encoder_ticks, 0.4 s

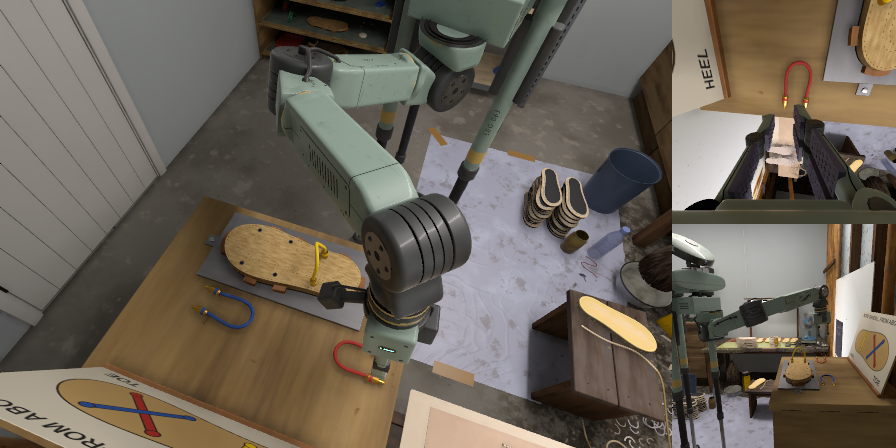R joints 28 105 -80 83 -77 94 131, 785 176 947, 9 11 -99, -95 -28 -11, 24. Torso joints 587. Camera 935 167 1438, -50 -27 -82, -54 84 5
2362,3248,1141,2987,1176,3117,3542,24,587

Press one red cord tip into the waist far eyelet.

2311,3214,1092,2918,1187,3125,3583,24,587
